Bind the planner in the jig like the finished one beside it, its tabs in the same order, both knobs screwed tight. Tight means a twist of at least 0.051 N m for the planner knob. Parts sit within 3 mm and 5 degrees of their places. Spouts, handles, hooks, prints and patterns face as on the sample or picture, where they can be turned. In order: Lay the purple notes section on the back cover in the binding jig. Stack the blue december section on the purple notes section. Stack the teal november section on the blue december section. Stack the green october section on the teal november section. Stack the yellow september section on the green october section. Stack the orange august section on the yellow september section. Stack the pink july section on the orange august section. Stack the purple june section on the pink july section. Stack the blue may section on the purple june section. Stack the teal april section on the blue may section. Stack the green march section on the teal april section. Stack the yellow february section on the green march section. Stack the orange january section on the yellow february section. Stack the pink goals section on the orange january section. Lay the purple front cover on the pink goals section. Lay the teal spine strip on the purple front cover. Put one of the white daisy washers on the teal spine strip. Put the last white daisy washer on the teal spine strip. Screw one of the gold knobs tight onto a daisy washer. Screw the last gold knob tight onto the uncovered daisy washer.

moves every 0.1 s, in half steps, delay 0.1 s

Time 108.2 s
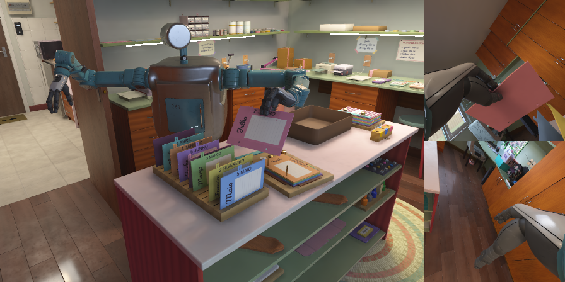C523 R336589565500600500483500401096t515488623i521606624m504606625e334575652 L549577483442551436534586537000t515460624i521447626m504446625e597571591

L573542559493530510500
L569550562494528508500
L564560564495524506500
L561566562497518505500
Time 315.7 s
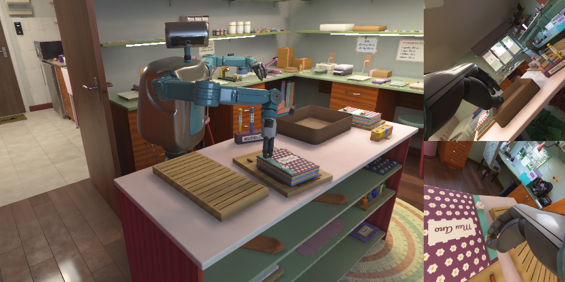C523 R556627513500600499460499409012t511529624i521552623m504561627e498565514 L581591724525574438472567569014t515468624i521439626m504439625e496569759

R498500504500522500500t509516496i499500500m501486494e515492514
R498500504502512501500
hold
hold
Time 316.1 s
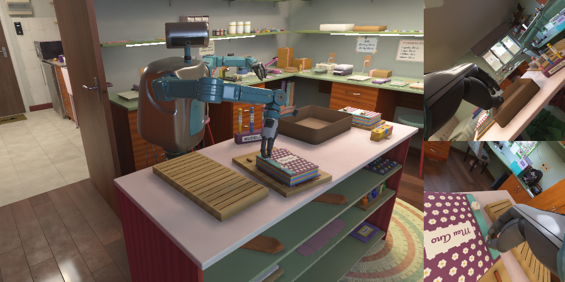C523 R556627513500600499453500412012t511530624i520552623m504561627e500564516 L581591724525574438472567569014t515468624i521439626m504439625e496569759

Rt510515496
Rt507511497m500489495
Rt499501499m500496498
Rt493494501i500501500m500501500
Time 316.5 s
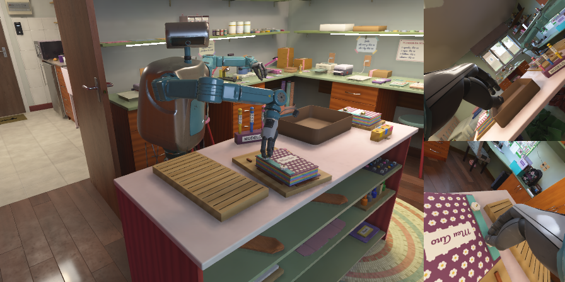C523 R556628513500600499453500412005t519535623i520552623m504560627e500564516 L581591724525574438472567569014t515468624i521439626m504439625e496569759

Rt493493501i500502500m500503500
Rt494494501i500503500m500503500
Rt495494500i500503500m500503500
Rt497492500i500508501m500507499
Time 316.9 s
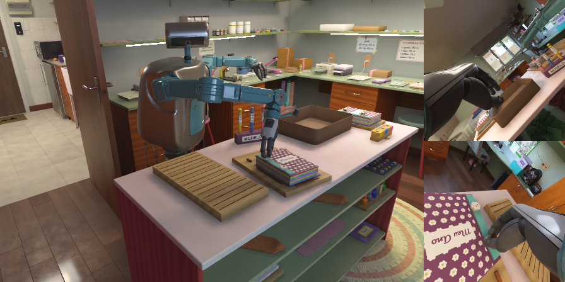C523 R556627513500600500453500412016t513528624i520554623m504564627e500564516 L581591724525574438472567569014t515468624i521439626m504439625e496569759

Rt501492500i501513502m500507499
Rt502496501i501515503m500504499
Rt503501500i501509501m500501499
Rt502503500m500499499
